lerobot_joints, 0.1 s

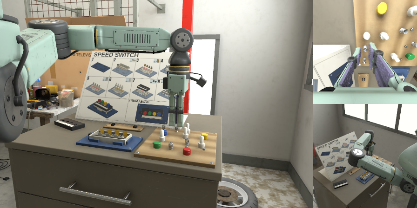R joints -39 106 89 98 74 89 21, 730 -100 41, 0 0 -100, -98 -17 0, 19. Torso joints 577. Base. Camera 81 -338 246, 88 42 -22, 44 -90 1
{"j1.pos": -39.1, "j2.pos": 106.3, "j3.pos": 88.9, "j4.pos": 98.1, "j5.pos": 73.7, "j6.pos": 89.0, "j7.pos": 21.0, "grip.pos": 16, "t1.pos": 577.3, "forward.pos": 0.0, "left.pos": 0.0, "turn_left.pos": 0.0}

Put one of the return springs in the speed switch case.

{"j1.pos": -39.2, "j2.pos": 105.7, "j3.pos": 89.5, "j4.pos": 98.6, "j5.pos": 74.3, "j6.pos": 88.3, "j7.pos": 20.8, "grip.pos": 16, "t1.pos": 577.4, "forward.pos": -0.1, "left.pos": 0.0, "turn_left.pos": 0.0}
